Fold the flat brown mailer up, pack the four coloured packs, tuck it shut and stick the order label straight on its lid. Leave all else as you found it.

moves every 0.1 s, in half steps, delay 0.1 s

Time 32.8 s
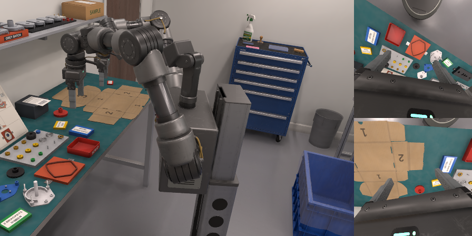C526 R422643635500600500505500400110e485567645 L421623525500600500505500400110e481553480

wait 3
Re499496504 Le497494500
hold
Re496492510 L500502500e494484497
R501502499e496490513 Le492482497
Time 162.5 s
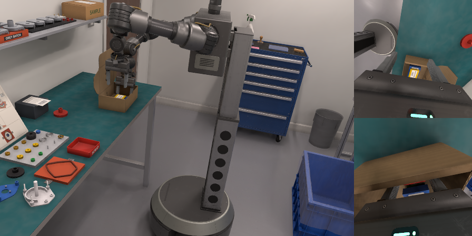C526 R439693702497598479598500482071e468598765 L439648637500600500402500518080e450553583

R500426500e491446514
R499406499
R503410500
R500418500
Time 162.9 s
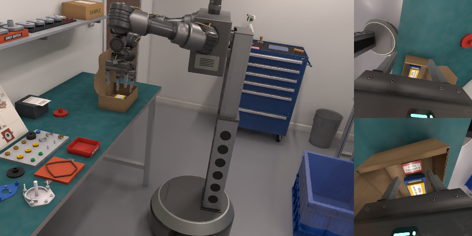C526 R439678702496598479598500482071e467589767 L439648637500600500402500518080e450553583

R500432500
R499450499
R500466500
R500482500
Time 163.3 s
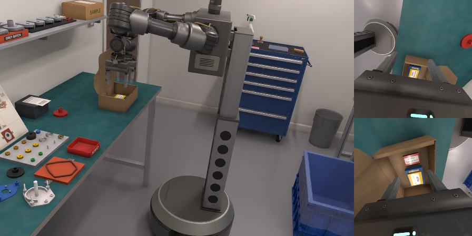C526 R439666702496598479598500482071e466580769 L439648637500600500402500518080e450553583

hold
hold
hold
R510460516493472510500 L490458507516534499490
R519418529486446517500e527446577 L477418514531568501500
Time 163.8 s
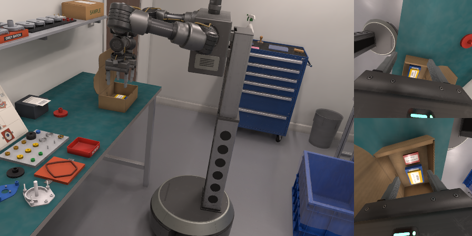C526 R439664702497598479599500484071e466579769 L439647638500600500402500520080e450553583

R526394539481434524500e542434596 L466400525541586505500
R530394537483432525500e546440591 L460412536541588511500e526474455
R520396539482432528500e553446587 L445430553541586516500e510484485
R503400541482430531500 L429446568542584521500e496498507
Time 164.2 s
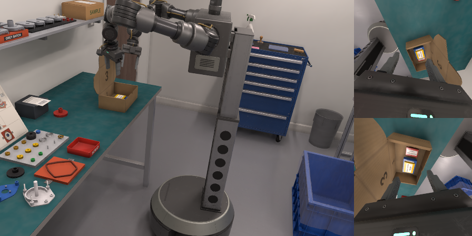C526 R444643710493594465594518528071e473568786 L431628643504596527430483569070e456547572

R478412543481428535500 L424460576545584526500e487512521
R450420543482428539500 L422464581546580533500e482516528
R426436541484434541500 L429484585546576539500e477530536
R412450532485438542500 L439500581544570540500e474540542
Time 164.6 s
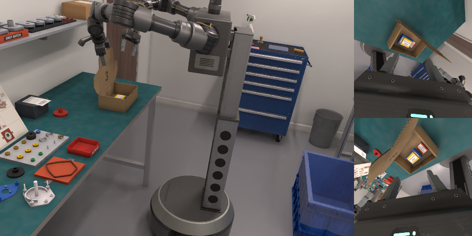C526 R438625719491586450563544564071e484559800 L416620659509585552483450585070e454548576

R414476508485446539500 L462510553529544527500
R424496487488456537500 L484508521512518513500
R445508478492468527500 L497502503
R466504482497478520500
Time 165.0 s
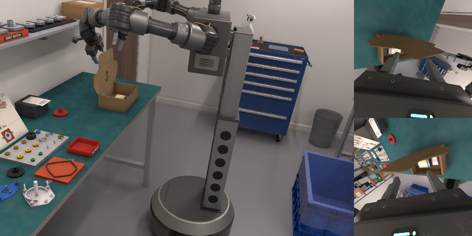C526 R421621720489578439523562575071e483559799 L409621668511577563514436576070e451553582

R486500488497488511500
L503500500
hold
hold
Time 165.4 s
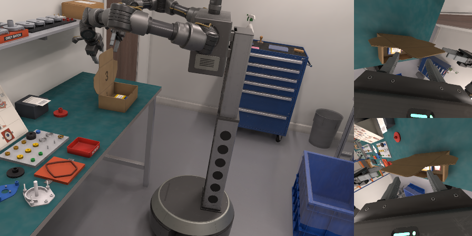C526 R418621718489576436513565575071e480560796 L410621668511577563514436576070e451553582

hold
R500508500 L501508499501500499500
R500518500 L501516499
R500522500 L500520500
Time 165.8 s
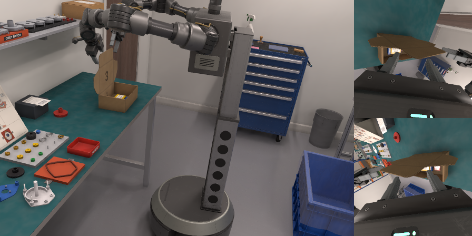C526 R418623718489576436513565575071e480561796 L410622668511577563514436575070e451554582

R500518500 L499518501
hold
R503506500
R510506499 L507504499
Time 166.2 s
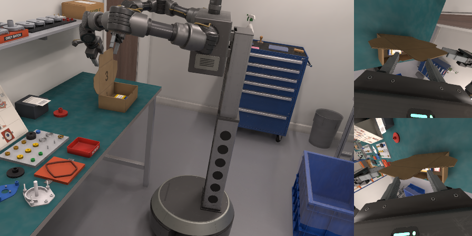C526 R418625718488576436513565575072e480563796 L410625668511576564514435575070e450556582

R517508497 L514504497
R527508496 L526506495
R538512494 L537508492
R548516492 L547514491
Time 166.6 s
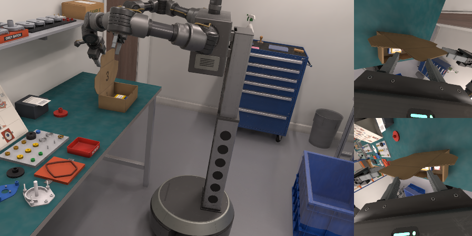C526 R422625717488576436513565575072e482563798 L413625667511576564514435575070e451556579

R551522492 L550518491
R541526494 L540524492
R531530495 L528528495
R526536498 L524532496
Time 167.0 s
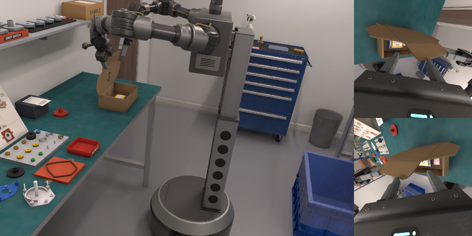C526 R432627716488575435513566574072e485566803 L423627666511576564514435574070e454558573

R527542496e504510504 L524538496
R527542496 L526540495
R530542496 L528540495
R527548496 L528544495e502518490
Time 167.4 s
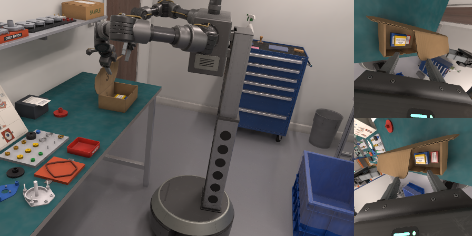C526 R437634715489576436513565575071e487568805 L428634665512576564514435575070e454561570

R523554498 L521550496e499520499
R511560500 L511558497
R501554501 L500552500
R489504503 L489500503
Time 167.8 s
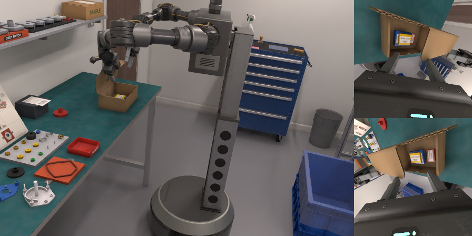C526 R441644714489576436513565575071e487574805 L432644664512576563514436575070e454566569

R479444504 L479440504
R473408507 L472406505
R472412511501500501500 L469410502499502501500
R470446529504490510500 L462446484500510511500
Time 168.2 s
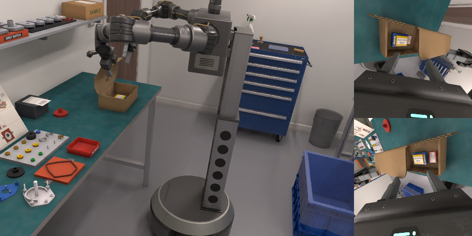C526 R436633715489576436513565575071e487570805 L427633665511577563514436575070e454562570

R472486552507478521500 L455486462501522521500
R473510565508472526500 L454510447502528526500
R475514563508472526500e517488514 L456514448504528527500e507490490
R475522552508472526500 L458522460502528528500e501496499
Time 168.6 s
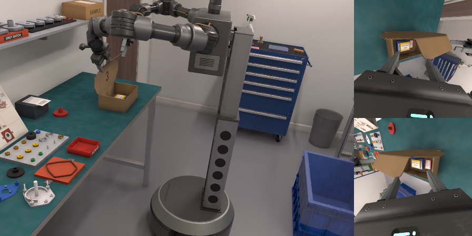C526 R431630725487577438493562578071e489565807 L419630657510577563534438571070e455557569

R474530539509472527500 L460530472501528530500e494504511
R471538522508474526500 L465540489500526525500
R472540508505478520500 L472542502500522520500
R479536501505484514500 L480534505501516516500
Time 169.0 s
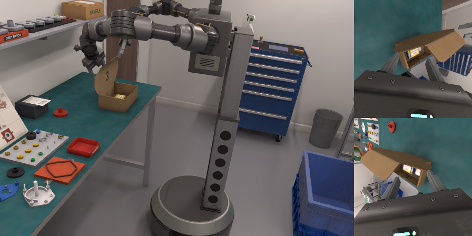C526 R425637732485578440467554578071e489565807 L411636652507579561558446562070e455558570

R487524501504490510500 L487524504501510510500
R494510500
hold
R503500500500500500500
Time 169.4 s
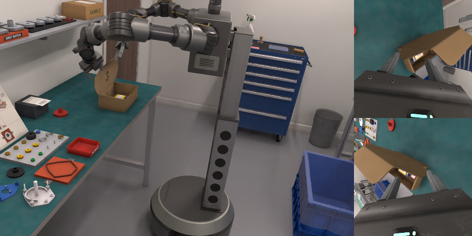C526 R423641732484579440459550576071e487567805 L409640653507579562565450557070e453560573

hold
R500500500
R497510491 L501512507
R495528477 L504530521499500501500
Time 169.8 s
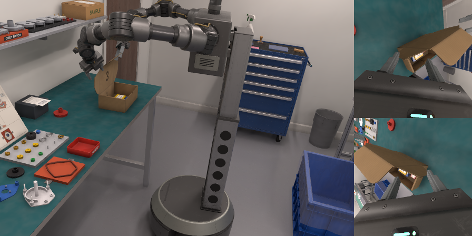C526 R423641732484579440459550576071e487567805 L409640653506579562564450558070e453560573

R494540467500500500471 L505542531499500501472
R491538470 L502538531
R496528479500506500500 L502526523501494501500
R503512492500520500500 L505512509501480501500
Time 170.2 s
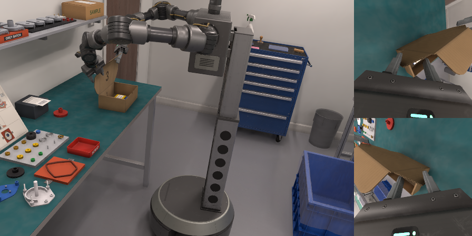C526 R421648727484579440460550577044e483572801 L409648659506579561565450558048e451565577

R510502496499532501500 L511502500501468499500
R513496496499538501500 L513498499501462499500
R511498497500540500500 L511498500500460500500
R509500497500542500500 L510500502500458500500
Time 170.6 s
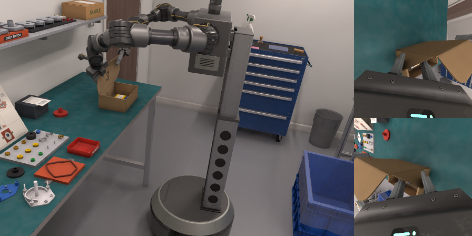C526 R423649726471578445477550583042e486575804 L411649659492578561550450570042e452567573

R506500494500542500500e506500506 L508502500501458499500e509504483
R507500493500542500500 L510500502501458499500
R507498493500542500500 L511498503500458500500
R510500493497542500500 L510498504500458500500
